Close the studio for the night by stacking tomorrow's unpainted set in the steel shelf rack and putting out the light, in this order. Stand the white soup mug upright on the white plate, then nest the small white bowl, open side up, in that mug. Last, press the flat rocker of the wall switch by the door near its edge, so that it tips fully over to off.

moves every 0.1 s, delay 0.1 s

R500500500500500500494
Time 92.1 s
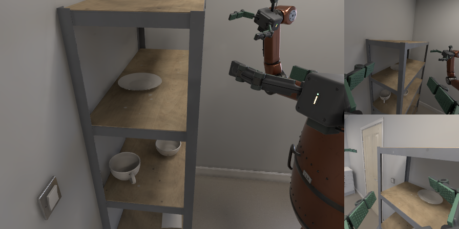C531 R567561516417507444445467577138e631642562 L541548366460507592590520538138e573626281

R499506499500501499500
R497517498499501498484
R493532496499503496500
R490547494498504495483
R487558493498505494500
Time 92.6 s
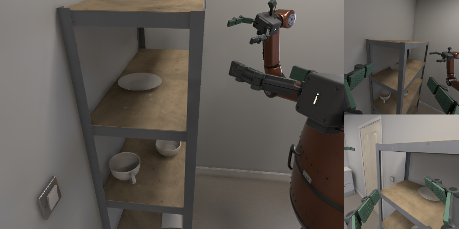C531 R565568515416509446446469578121e632646561 L541548366460507592590520538138e573626281

R486565492498505493478
R485569492498505492500
R485570491498505491481e519550475
R485571491498505491500e521549472
R485571491498506492480e522547469
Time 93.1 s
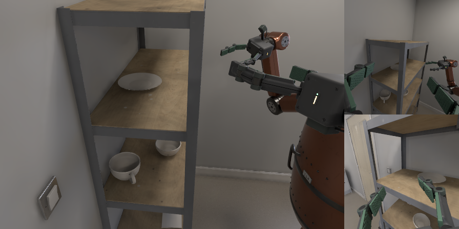C531 R559595512414515452450477583089e639666553 L541548366460507592590520538138e573626281

R484571491498506492500e525545467
R484570492497506492486e526541466
R482569491497506491500e525537466
R479569491497506491487e522533465
R475567491497506491500e518529466
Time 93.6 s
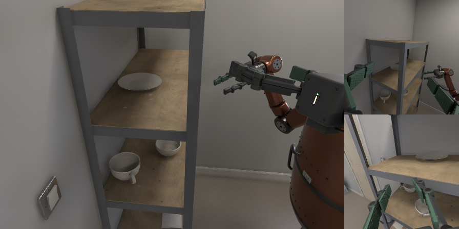C531 R553621509412522458454485588063e648685538 L541548366460507592590520538138e573626281

R472566490497507491491e514526466
R468564491497507492500e509523468
R465563490497508492500e504520469
R461560490497508492500e497518471
R458558490497508492500e490515472
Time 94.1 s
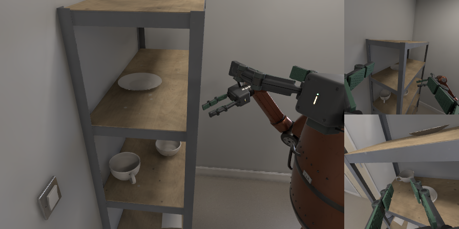C531 R539651505411531466463496593050e653697524 L541548366460507592590520538138e573626281

R455556490496508492500e484514473
R452554491496508492500e479512474
R449551491496508492500e473510475
R447547490497508493500
R443542490497508493500
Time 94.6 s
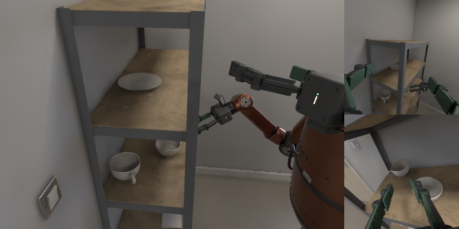C531 R519674502412539474473505596050e647703512 L541548366460507591590520538138e573626281

R440537490497508494500
R435530490497507495500e450497479
R433524490498506495500e446493480
R430517490498505496500
R429510490499505497500
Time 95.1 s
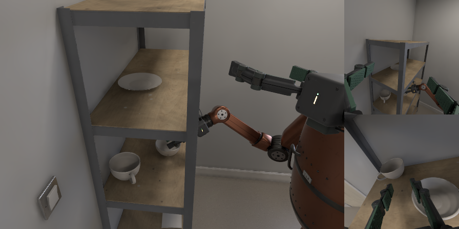C531 R494689498413545480483511598050e629703504 L541548366460507591590520538138e573626281

R432503491
R437497492500503499500
R448494494e455479491
R460494496
R474495498
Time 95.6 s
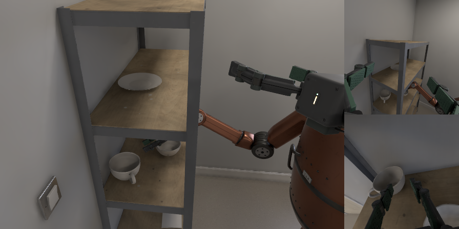C531 R468690495414547483487512598050e606695500 L541548366460507591590520538138e573626281

hold
R495497501
hold
hold
hold
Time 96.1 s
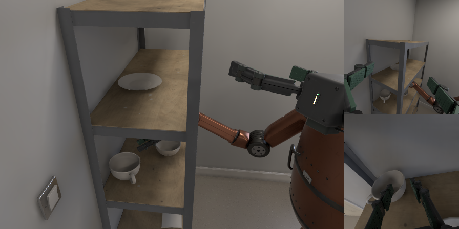C531 R463689495413547483488512599050e601692499 L541548366460507592590520538138e573626281

hold
hold
hold
R500499501
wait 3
R499500500500500500497
R491503498
R480508495500500500494
R469514493
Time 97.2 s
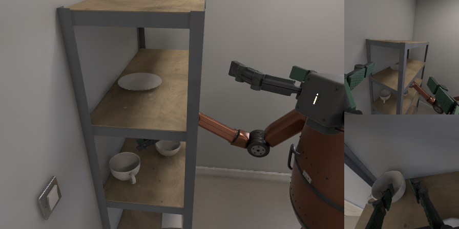C531 R462689495413547483488512599047e600692499 L541548366460507592590520538138e573626281

R463519492500500500490
R462521493
R465521494
R471519496500501500500e479485490
R478515497e483487491
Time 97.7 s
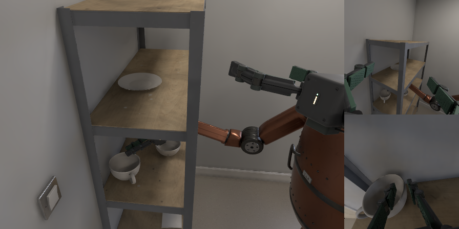C531 R448696492413547483487512598034e590685497 L541548366460507591590520538138e573626281

R487510498
R494504499
hold
R500500500500500500466
hold
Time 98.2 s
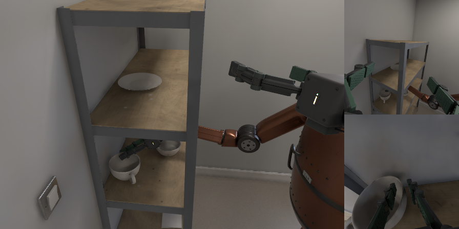C531 R442700492413547484488512599034e586681495 L541548366460507592590520538138e573626281

hold
hold
hold
hold
hold
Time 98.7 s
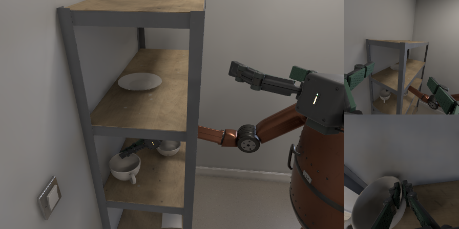C531 R442700492413547483488512598010e586681495 L541548366460507592590520538138e573626281

hold
hold
hold
hold
hold
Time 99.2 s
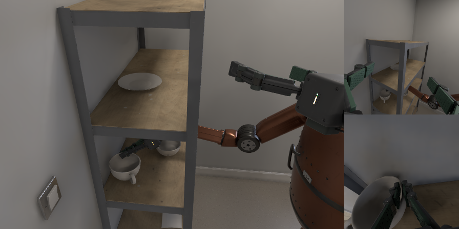C531 R442700492413547483488512598009e586681495 L541548366460507592590520538138e573626281

R505490501498500500500
R511481502496500500500
R527474505495499500500
R542472506494497500500
R558477508495496500500e539528513 L502499500
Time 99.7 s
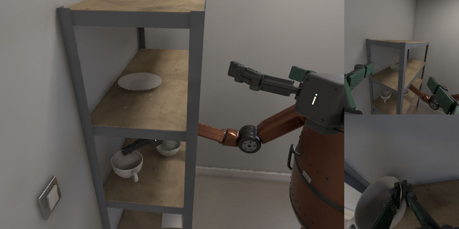C531 R447695492414547482488515598009e588683496 L541548366460507592590520538138e573626281

R566482508497495500500e546530514
R570487508498494500500e550529514
R571489508499494500500e551526516
R572489508499494500500e552523517
R572489508499494500500e552519517
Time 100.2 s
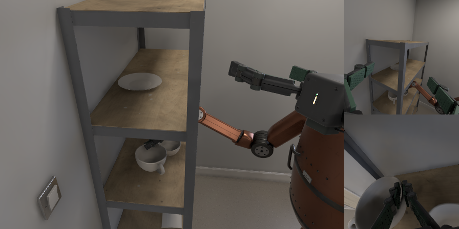C531 R474689495415547474481518596009e606694502 L541548366460507592590520538138e573626281

R572489508499494500500e553516517
R572489508499494500500e553513516
R572487509499494500500e552510516
R571484509499494500500e551507516
R569478510499494500500e546503518
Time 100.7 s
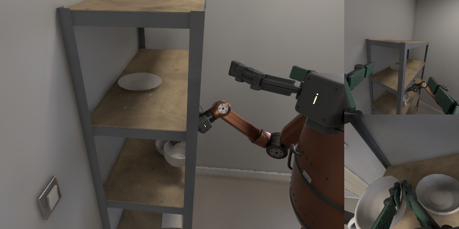C531 R504685497418547468473518595009e628701508 L541548366460507592590520538138e573626281

R566471511499494500500
R561463512499495500500
R555455513499495500500
R548448513499496500500e511486530
R541442514499496500500e499481532
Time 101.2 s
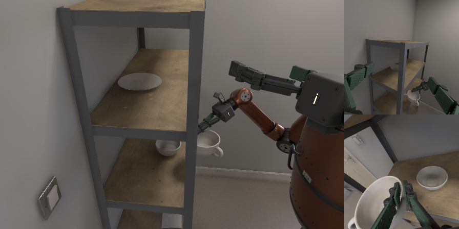C531 R529672501420547462466518592009e645700516 L541548366460507592590520538138e573626281

R533437514e488477535
R527433514499498500500e479471539
R521430514499498500500e472465541
R517429515e469460542
R514428515e468455541
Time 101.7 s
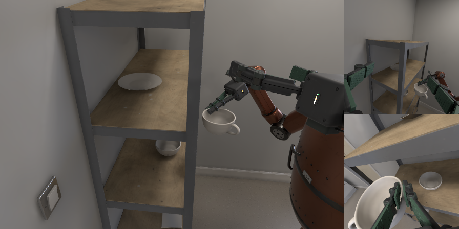C531 R542646507422547459463518591009e641690531 L541548366460507592590520538138e573626281

R512428515e468451539
R507428517499502500500e468447537
R501429520499504500500e479440540
R490432524499507501500e488436539
R479438527499511501500
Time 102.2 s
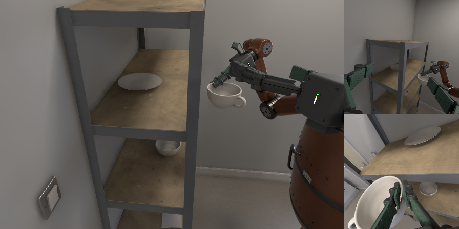C531 R545617514421547460464518592009e629669548 L541548366460507592590520538138e573626281

R466447530499515501500
R455458532499518501500
R445469533499521501500
R440479532499522501500e477467503
R442487530499521501500e476474499
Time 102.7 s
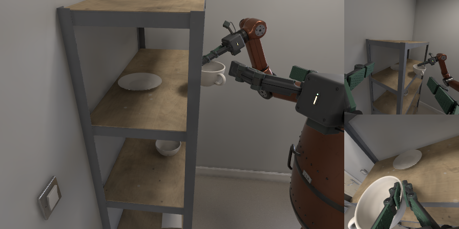C531 R529599527414547479486518597009e624646559 L541548366460507591590520538138e573626281

R447492526500519501500
R458495520500515500500
R470497514500511501500
R483498508499506501500
hold
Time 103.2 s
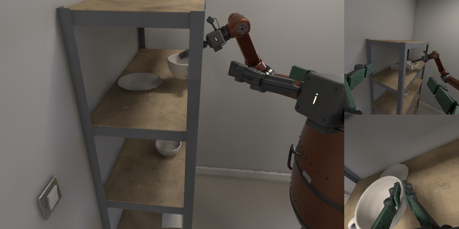C531 R511596537412547500509518598009e615636559 L541548366460507591590520538138e573626281

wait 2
R501499499499500500500
hold
R495499499
R484500499
R468500499498500499500
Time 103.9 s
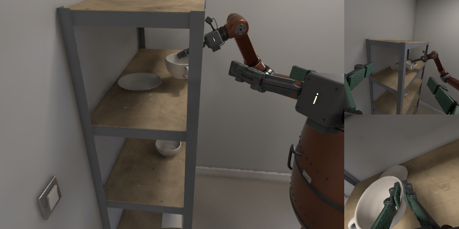C531 R509596537411546501510518598009e614636558 L541548366460507592590520538138e573626281

R453500498e468493485
R441500498e460490480
R434501498499500499500e455488475
R431502498e454486472
R431503498499500499500e456485470
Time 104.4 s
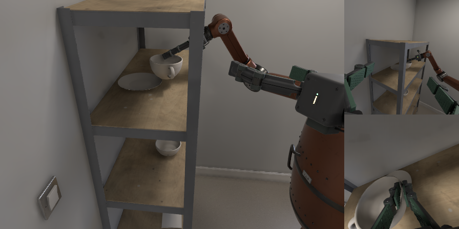C531 R490597537412548500510519598009e601632553 L541548366460507591590520538138e573626281

R438508497e463490472
R450516497
R466521498
R481522500
R492516500
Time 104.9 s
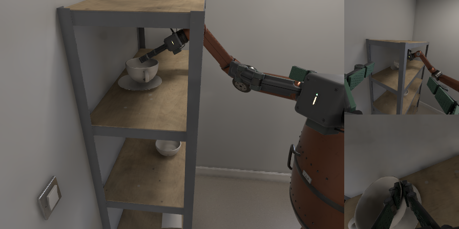C531 R466602537413550500511519598009e587628543 L541548366460507591590520538138e573626281

hold
R501502500499500500500
R501501499
hold
hold
R500502499500500499533
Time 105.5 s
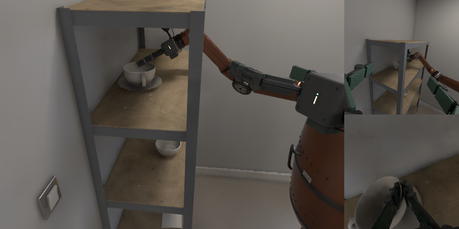C531 R464606538413549500511519598009e587631542 L541548366460507592590520538138e573626281

hold
hold
hold
R501499501
hold
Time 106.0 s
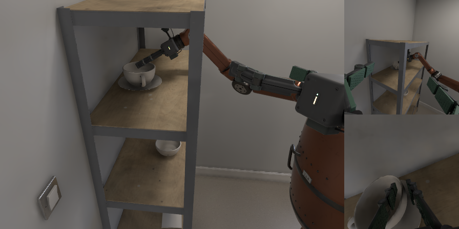C531 R463606537413550500511519598034e586631542 L541548366460507592590520538138e573626281

hold
hold
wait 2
R509494500
R519488500
R532479501
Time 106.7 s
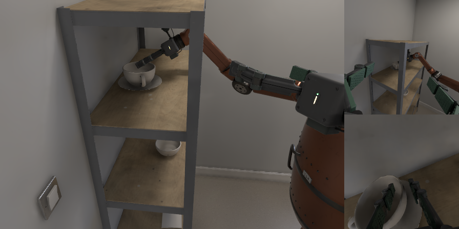C531 R464606537413550500511519598042e587630542 L541548366460507592590520538138e573626281

R543474501500500500509
R552477500501500501500e524499520
R559484499501500501526e532506523
R564498497502499501500e539515524
R566509496503499501532e546520525
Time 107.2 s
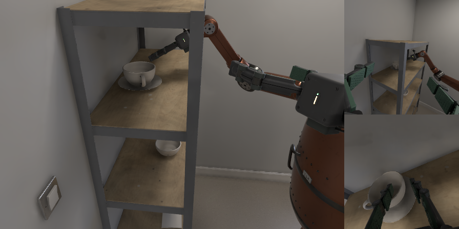C531 R481597537413548501511518598054e596630550 L541548366460507592590520538138e573626281

R567518495503499501500e550525523
R567521494503499502532e552526520
R567522494503499502500e554528517
R567524493504499502530e554529513
R565527493504499501500e552531508
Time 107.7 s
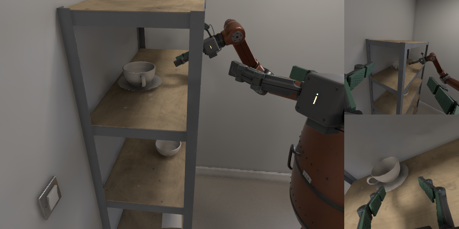C531 R509603534411545502510515598098e616640558 L541548366460507592590520538138e573626281

R563531493504499501531
R559537492504500502500
R553543490504500502500
R540552489505501503500
R526559488505501503500
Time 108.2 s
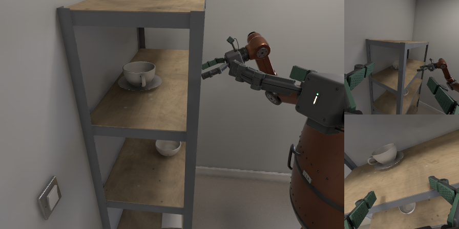C531 R534616530409542504509509599138e639656558 L541548366460507592590520537138e573626281

R510566487505501503500
R499567487504501502500
R489567487503501502500
R483566487503501501500
R478565487502501501500
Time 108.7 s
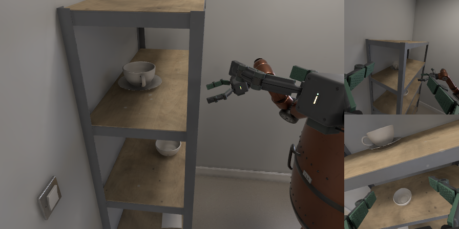C531 R538642525408538509510502599138e656677546 L541548366460507592590520538138e573626281

R475564487
R473563487
R471563487501500500500
R469562487
R468561488
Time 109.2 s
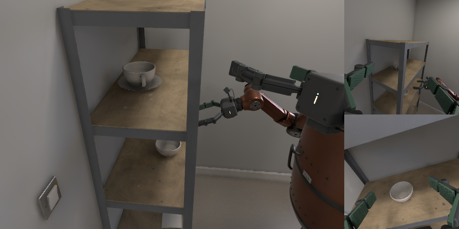C531 R528668520407537510511500599138e661690532 L541548366460507591590520538138e573626281

R470556489500501500500
R473550490
R479539492
R484528494
R491516497
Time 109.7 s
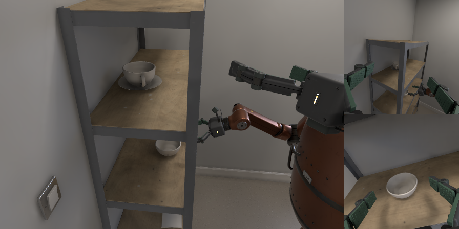C531 R516691516408536511512500599138e658698521 L541548366460507591590520538138e573626281

hold
hold
hold
R491505501
R481511501
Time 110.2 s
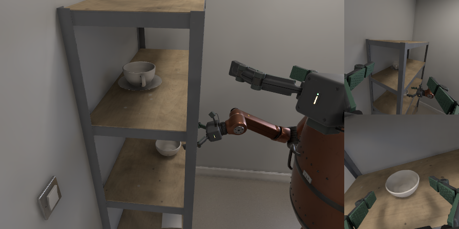C531 R513695515408536511512500599138e657699519 L541548366460507592590520538138e573626281

R468517502
R461519502
R459517503e465497501
R461514503e466496502
R467510504e471495502
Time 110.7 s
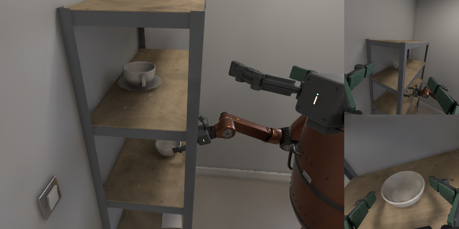C531 R500702516408536511512500599138e647699518 L541548366460507591590520538138e573626281

R474507503
R484503502
hold
hold
R500500500500500500474
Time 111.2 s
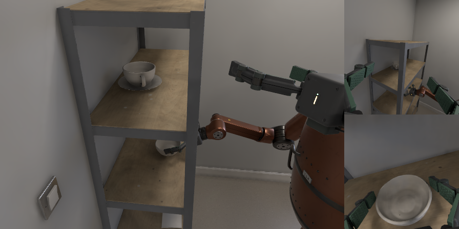C531 R491704517408536511512500599138e638698519 L541548366460507592590520538138e573626281

hold
hold
hold
hold
hold
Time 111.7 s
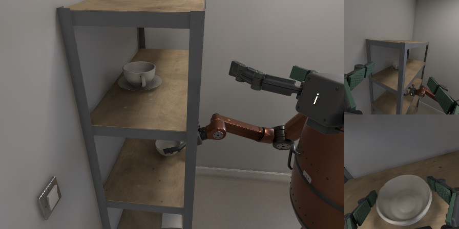C531 R491704517408536511512500599131e638698519 L541548366460507592590520538138e573626281

hold
R500500500
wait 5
R499501500
hold
hold
R503491499
R508479499500499500500
